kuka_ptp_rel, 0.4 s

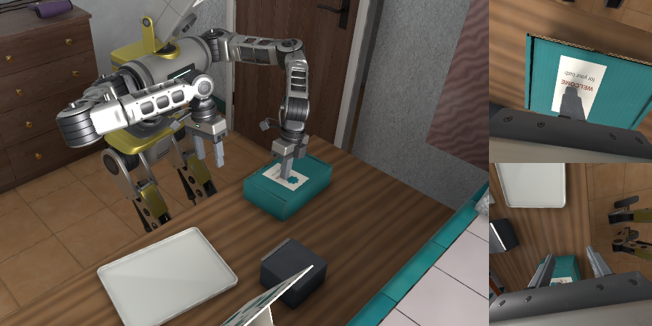R joints 115 51 -93 120 -78 93 -17, 387 -184 183, 17 -1 -99, -98 7 -17, 60. L joints 100 9 -101 68 -74 79 53, 514 -5 83, 0 -12 -99, 7 99 -12, 0. Torso joints 331. Base. Camera 1043 -920 928, -47 64 -61, 79 61 3

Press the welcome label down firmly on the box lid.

R: PTP_REL {A1 0.11, A2 -0.02, A3 0.06, A4 0.15, A5 0.08, A6 0.06, A7 0.17}
L: PTP_REL {A1 2.19, A2 1.66, A3 0.90, A4 3.95, A5 0.77, A6 1.15, A7 2.38}
